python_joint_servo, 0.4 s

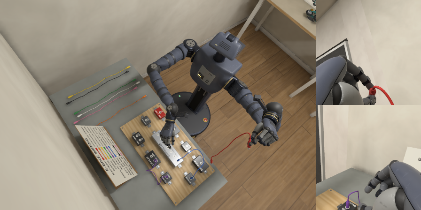R joints 88 8 -85 79 35 -40 92, 657 182 223, 25 64 -73, 90 13 41, 10, tips 15 29 124, 15 65 126, 6 43 74, -10 40 66, -21 39 59. L joints 121 62 -58 87 51 -61 46, 561 422 681, 91 -4 -41, -40 -30 -86, 0, tips 13 -37 122, 18 -57 124, 6 -45 63, -10 -42 56, -21 -38 54. Torso joints 643. Base. Camera 1057 255 1448, -38 -23 -89, -71 69 12
right.servo_j([1.539, 0.142, -1.489, 1.381, 0.612, -0.692, 1.609])
right.gripper.move(0.010)
right.move_thumb(0.015, 0.029, 0.124)
right.move_index(0.015, 0.065, 0.126)
right.move_middle(0.006, 0.043, 0.074)
right.move_ring(-0.010, 0.040, 0.066)
right.move_little(-0.021, 0.039, 0.059)
left.servo_j([2.113, 1.074, -1.018, 1.527, 0.884, -1.069, 0.800])
left.gripper.move(0.000)
left.move_thumb(0.013, -0.037, 0.122)
left.move_index(0.018, -0.057, 0.124)
left.move_middle(0.006, -0.045, 0.063)
left.move_ring(-0.010, -0.042, 0.056)
left.move_little(-0.021, -0.038, 0.054)
torso.move(0.643)
base.move(0.000, 0.000, 0.000)

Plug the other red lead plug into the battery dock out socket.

right.move_thumb(0.015, 0.028, 0.125)
right.move_middle(0.006, 0.044, 0.074)
right.move_ring(-0.010, 0.041, 0.066)
right.move_little(-0.021, 0.039, 0.058)
left.move_thumb(0.019, -0.058, 0.113)
left.move_index(0.020, -0.036, 0.115)
left.move_middle(0.006, -0.044, 0.063)
left.move_ring(-0.011, -0.042, 0.056)
left.move_little(-0.020, -0.038, 0.054)
